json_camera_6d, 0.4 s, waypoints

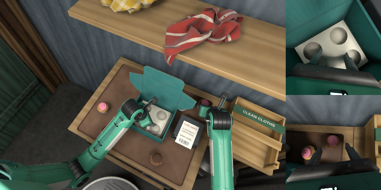R 317 60 895, 12 -18 98, 98 19 -8, 74. L 39 120 930, 40 28 87, 37 82 -43, 65. Base. Camera 901, 1 -47 -88
{"right": {"position": [0.317, 0.060, 0.895], "rotation": [0.169, -0.964, -0.203, 0.978, 0.189, -0.083], "gripper": 0.074}, "left": {"position": [0.039, 0.120, 0.930], "rotation": [0.842, -0.492, -0.222, 0.366, 0.823, -0.435], "gripper": 0.065}, "base": [0.000, 0.000, 0.000]}

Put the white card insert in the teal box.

{"right": {"position": [0.316, 0.059, 0.894], "rotation": [0.169, -0.964, -0.203, 0.978, 0.189, -0.083], "gripper": 0.074}, "left": {"position": [0.039, 0.121, 0.931], "rotation": [0.845, -0.490, -0.213, 0.366, 0.822, -0.437], "gripper": 0.087}, "base": [0.000, 0.000, 0.000]}
